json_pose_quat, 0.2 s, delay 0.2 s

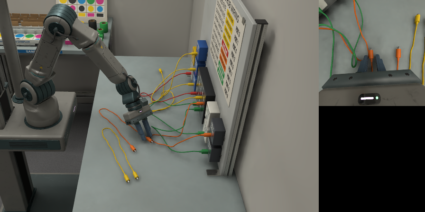R 521 -167 18, 38 -43 -82, -75 -66 1, 23. Base. Camera 494 -1257 968, 5 81 -59, 100 -3 4
{"arm": {"position": [0.521, -0.167, 0.018], "rotation": [0.127, 0.870, -0.390, 0.273], "gripper": 0.023}, "base": [0.000, 0.000, 0.000]}

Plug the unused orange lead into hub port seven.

{"arm": {"position": [0.528, -0.175, 0.018], "rotation": [0.127, 0.871, -0.389, 0.273]}}
